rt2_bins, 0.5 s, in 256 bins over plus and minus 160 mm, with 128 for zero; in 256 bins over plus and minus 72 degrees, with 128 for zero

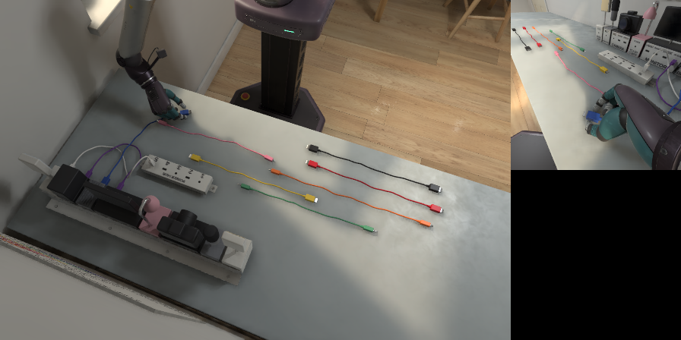R 422 -184 795, -29 46 -84, 85 53 0, 16, tips 16 25 125, 15 69 126, 7 44 74, -10 40 66, -22 39 60. Base. Camera 969 316 1797, -39 -17 -90, -37 93 -1

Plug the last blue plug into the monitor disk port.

0 128 128 128 128 128 128 255 128 137 128 129 119 128 128 128 128 128 128 128 128 128 128 128 128 128
